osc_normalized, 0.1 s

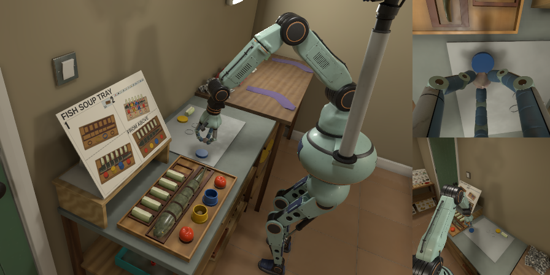R 467 251 110, 11 -3 -99, 85 -51 11, 23, tips 0 -18 147, 17 10 147, -17 10 147. Base. Camera 95 1321 885, 27 -78 -56, -91 -40 11

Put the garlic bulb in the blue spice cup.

[-0.086, 0.160, 0.001, 0.000, 0.000, 0.000, 0.89, 0.000, 0.000, 0.000, 0.001, -0.001, -0.007, 0.000, 0.000, 0.000, 0.000, 0.000, 0.000]
